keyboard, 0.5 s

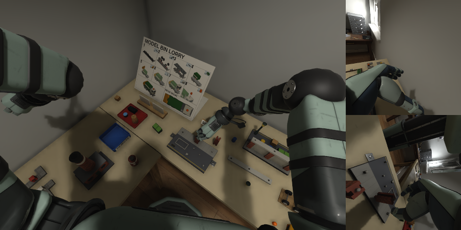R 126 620 313, -37 88 28, -63 -2 -78, 21, tips 12 16 104, 13 63 105, 5 37 60, -9 34 53. L -407 324 292, -45 51 73, 74 -24 63, 81, tips 13 10 103, 18 -89 104, 3 -89 105, -11 -90 102. Base. Head 8 56. Camera 1565, 0 83 55, 100 0 0

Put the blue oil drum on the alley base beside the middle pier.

R> d95 r32 w30 e18 z2 ring 0 -1 2 L> d1
